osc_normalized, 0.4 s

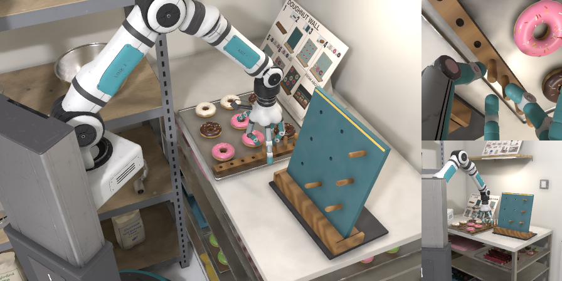R 525 -292 86, 0 0 -100, 81 -58 0, 33, tips 0 -24 147, 113 -36 129, 15 20 147, -14 20 147, -113 -37 129. Base. Camera -563 -835 1146, 62 43 -66, 54 -84 -3

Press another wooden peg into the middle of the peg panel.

[-0.001, -0.004, -0.130, 0.004, -0.010, 0.000, 0.81, 0.000, 0.039, 0.000, 0.000, 0.000, 0.000, -0.023, -0.028, 0.001, 0.023, -0.029, 0.001, 0.000, 0.000, 0.000, 0.000, 0.000, 0.000]
